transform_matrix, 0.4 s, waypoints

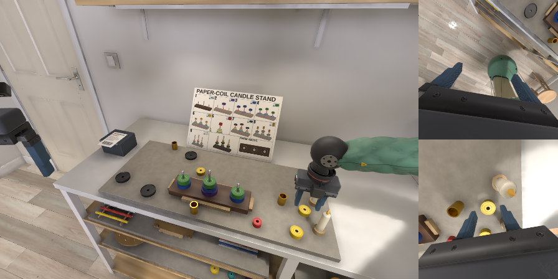R 549 -336 63, 0 0 -100, -34 -94 0, 52. L 447 363 327, 0 0 -100, 0 -100 0, 110. Camera 147 -3 585, 83 -3 -55, -4 -100 0
right matrix: 0.939 -0.344 -0.001 0.549 -0.344 -0.939 0.002 -0.336 -0.001 -0.001 -1.000 0.063; gripper: 0.052
left matrix: 1.000 0.000 0.000 0.447 0.000 -1.000 -0.002 0.363 0.000 0.002 -1.000 0.327; gripper: 0.110

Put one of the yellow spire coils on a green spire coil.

right matrix: 0.942 -0.336 -0.002 0.550 -0.336 -0.942 0.001 -0.336 -0.002 -0.001 -1.000 0.034
left matrix: 1.000 0.000 0.000 0.447 0.000 -1.000 -0.003 0.363 0.000 0.003 -1.000 0.327
